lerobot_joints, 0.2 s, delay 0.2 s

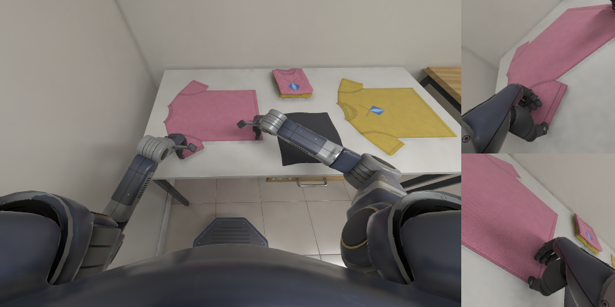R joints 40 55 -91 90 25 -67 56, 550 -123 815, 0 0 -100, 100 2 0, 35, tips 15 21 124, 21 72 125, 4 72 125, -12 73 122, -28 75 109. L joints 81 28 -97 113 13 -73 26, 448 210 817, 0 0 -100, -100 -1 0, 35, tips 15 -22 124, 21 -72 126, 4 -72 125, -12 -73 122, -28 -75 109. Torso joints 563. Base. Head 0 60. Camera 99 0 1408, 50 0 -87, 0 -100 0
{"right_j1.pos": 39.7, "right_j2.pos": 55.3, "right_j3.pos": -90.5, "right_j4.pos": 90.1, "right_j5.pos": 25.1, "right_j6.pos": -66.6, "right_j7.pos": 56.3, "right_grip.pos": 37, "right_thumb_x.pos": 15.2, "right_thumb_y.pos": 21.3, "right_thumb_z.pos": 124.2, "right_index_x.pos": 20.9, "right_index_y.pos": 71.6, "right_index_z.pos": 125.0, "right_middle_x.pos": 4.1, "right_middle_y.pos": 71.9, "right_middle_z.pos": 124.9, "right_ring_x.pos": -12.4, "right_ring_y.pos": 72.7, "right_ring_z.pos": 121.7, "right_little_x.pos": -27.5, "right_little_y.pos": 74.8, "right_little_z.pos": 109.2, "left_j1.pos": 81.2, "left_j2.pos": 28.1, "left_j3.pos": -96.6, "left_j4.pos": 112.9, "left_j5.pos": 13.0, "left_j6.pos": -73.4, "left_j7.pos": 26.4, "left_grip.pos": 36, "left_thumb_x.pos": 15.1, "left_thumb_y.pos": -22.0, "left_thumb_z.pos": 124.5, "left_index_x.pos": 20.9, "left_index_y.pos": -71.9, "left_index_z.pos": 125.6, "left_middle_x.pos": 4.1, "left_middle_y.pos": -72.0, "left_middle_z.pos": 125.3, "left_ring_x.pos": -12.4, "left_ring_y.pos": -72.7, "left_ring_z.pos": 121.7, "left_little_x.pos": -27.5, "left_little_y.pos": -75.0, "left_little_z.pos": 109.2, "t1.pos": 563.4, "forward.pos": 0.0, "left.pos": 0.0, "turn_left.pos": 0.0, "pan.pos": -0.1, "tilt.pos": 60.1}

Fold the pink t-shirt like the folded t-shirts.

{"right_j1.pos": 39.5, "right_j2.pos": 55.3, "right_j3.pos": -90.6, "right_j4.pos": 89.7, "right_j5.pos": 25.3, "right_j6.pos": -66.5, "right_j7.pos": 56.2, "right_grip.pos": 38, "right_thumb_x.pos": 15.3, "right_thumb_y.pos": 21.3, "right_thumb_z.pos": 124.2, "right_index_x.pos": 20.9, "right_index_y.pos": 72.6, "right_index_z.pos": 126.0, "right_middle_x.pos": 4.1, "right_middle_y.pos": 72.3, "right_middle_z.pos": 125.1, "right_ring_x.pos": -12.4, "right_ring_y.pos": 72.6, "right_ring_z.pos": 121.7, "right_little_x.pos": -27.5, "right_little_y.pos": 74.7, "right_little_z.pos": 109.2, "left_j1.pos": 81.5, "left_j2.pos": 27.9, "left_j3.pos": -97.1, "left_j4.pos": 112.5, "left_j5.pos": 12.9, "left_j6.pos": -73.0, "left_j7.pos": 26.3, "left_grip.pos": 36, "left_thumb_x.pos": 15.2, "left_thumb_y.pos": -22.0, "left_thumb_z.pos": 124.5, "left_index_x.pos": 20.9, "left_index_y.pos": -72.0, "left_index_z.pos": 125.7, "left_middle_x.pos": 4.1, "left_middle_y.pos": -71.9, "left_middle_z.pos": 125.4, "left_ring_x.pos": -12.4, "left_ring_y.pos": -72.6, "left_ring_z.pos": 121.7, "left_little_x.pos": -27.5, "left_little_y.pos": -75.7, "left_little_z.pos": 109.2, "t1.pos": 563.1, "forward.pos": 0.1, "left.pos": 0.2, "turn_left.pos": 0.0, "pan.pos": 0.0, "tilt.pos": 59.9}
